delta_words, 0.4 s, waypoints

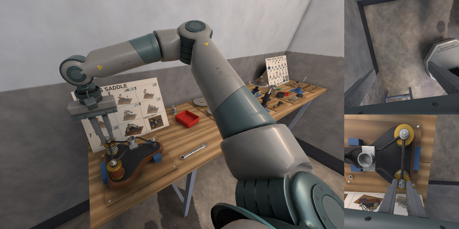R -254 351 346, 0 100 0, -91 0 -42, 21. L -587 302 -130, 1 100 0, 87 -1 49, 128. Base. Head -38 35. Camera 488, 0 57 82, 100 0 0

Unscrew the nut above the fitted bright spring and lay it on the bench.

R right 0 tipaway 0 close 21 L right 0 B500500500 E500500
